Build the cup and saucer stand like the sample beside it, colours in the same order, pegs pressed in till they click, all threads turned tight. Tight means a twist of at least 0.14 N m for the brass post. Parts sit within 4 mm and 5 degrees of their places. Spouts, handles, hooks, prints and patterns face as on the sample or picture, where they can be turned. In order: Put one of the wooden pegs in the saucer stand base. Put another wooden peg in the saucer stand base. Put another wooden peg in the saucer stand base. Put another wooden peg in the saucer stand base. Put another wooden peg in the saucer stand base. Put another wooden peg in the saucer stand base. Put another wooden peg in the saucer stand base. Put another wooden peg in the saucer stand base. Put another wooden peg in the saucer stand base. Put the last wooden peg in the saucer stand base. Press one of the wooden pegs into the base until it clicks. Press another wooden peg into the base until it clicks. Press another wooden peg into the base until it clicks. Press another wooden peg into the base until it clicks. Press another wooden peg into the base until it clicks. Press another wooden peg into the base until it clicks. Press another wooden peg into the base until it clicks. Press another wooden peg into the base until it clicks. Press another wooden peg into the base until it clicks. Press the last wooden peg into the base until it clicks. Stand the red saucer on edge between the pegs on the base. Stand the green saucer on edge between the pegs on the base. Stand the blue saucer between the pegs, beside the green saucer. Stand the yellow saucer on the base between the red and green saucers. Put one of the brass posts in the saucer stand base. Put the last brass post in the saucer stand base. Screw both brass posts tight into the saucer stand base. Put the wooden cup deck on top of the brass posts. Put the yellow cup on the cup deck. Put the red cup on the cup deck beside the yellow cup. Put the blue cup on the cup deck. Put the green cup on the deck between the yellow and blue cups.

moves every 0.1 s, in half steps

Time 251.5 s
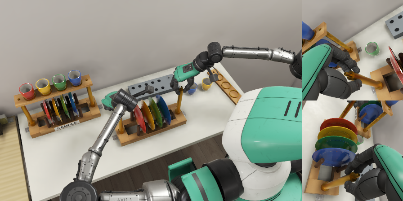C553 R535732435500600500400500493009t514534624i524558626m506559626r490540558l479540553e643684430 L472732409500600499552499415010t517465624i524440625m506440625r491460558l479460553e458689307

R501498498499580502500e509440482 L499498502504594498500
R501498498500578500500t503511497r500501499l500501499 L499498502501590498500
R501498498500580500500 L499498502501586498500r500498499l500499499
R501498498500586500500 L499498502501584498500
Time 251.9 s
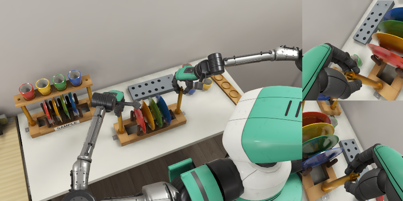C553 R535732435500600499412500548009t514534624i524558626m506559626r490541557l478542552e642673427 L472732409500600499490499401010t517465625i524440625m506440625r490459557l478459551e458693302

R500498497500594500500r499501499l500500499e441452485 L499496502501586498500e500482526
R500498497501602498500 L499496502501592498500
R500498497501606498500e407458476 L499496502501596498500
R498498499500608500500 L498496503501602498500
